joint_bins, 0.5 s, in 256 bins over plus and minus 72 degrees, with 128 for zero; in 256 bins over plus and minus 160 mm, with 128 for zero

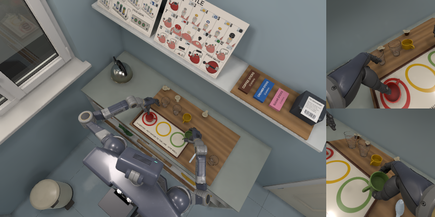R joints 42 40 -67 100 42 -66 25, 515 -50 913, -3 36 -93, 95 31 9, 60, tips 15 8 124, 24 83 125, 6 83 125, -10 43 56, -22 41 51. L joints 80 77 -93 101 82 -45 17, 504 279 952, 4 -31 -95, -99 13 -9, 91, tips 15 7 125, 24 -98 127, 6 -100 126, -10 -41 65, -22 -39 59. Torso joints 580. Base. Camera -9 -112 2347, 36 22 -91, 61 -79 5

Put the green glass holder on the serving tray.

128 111 114 137 105 131 138 121 128 128 128 128 128 128 128 128 128 128 128 128 128 128 128 88 133 137 84 142 122 99 241 128 128 128 128 128 128 128 128 128 128 128 128 128 128 128 128 128 128 128
